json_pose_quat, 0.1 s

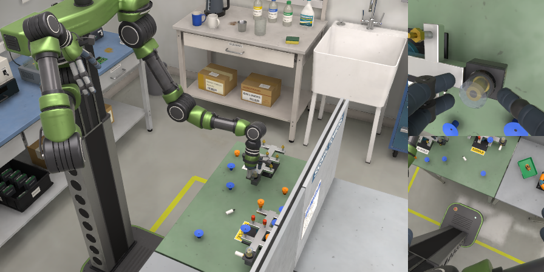R 234 -232 1605, 32 22 -92, 47 -88 -5, 126, tips 0 -75 146, 12 74 147, -12 74 147. L 600 259 954, -1 35 -94, 0 -94 -35, 42, tips 0 30 146, 12 -29 147, -12 -29 146. Base. Camera 1125 -1133 2285, -39 70 -61, 88 47 -3
{"right": {"position": [0.234, -0.232, 1.605], "rotation": [0.071, -0.952, -0.233, -0.186], "gripper": 0.126, "thumb": [0.000, -0.075, 0.146], "index": [0.012, 0.074, 0.147], "middle": [-0.012, 0.074, 0.147]}, "left": {"position": [0.600, 0.259, 0.954], "rotation": [0.179, -0.984, 0.001, 0.004], "gripper": 0.042, "thumb": [0.000, 0.030, 0.146], "index": [0.012, -0.029, 0.147], "middle": [-0.012, -0.029, 0.146]}, "base": [0.000, 0.000, 0.000]}

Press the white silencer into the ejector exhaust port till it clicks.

{"left": {"position": [0.598, 0.250, 0.970], "rotation": [0.174, -0.985, -0.016, 0.003], "gripper": 0.040, "thumb": [0.000, 0.029, 0.146], "middle": [-0.012, -0.028, 0.146]}}
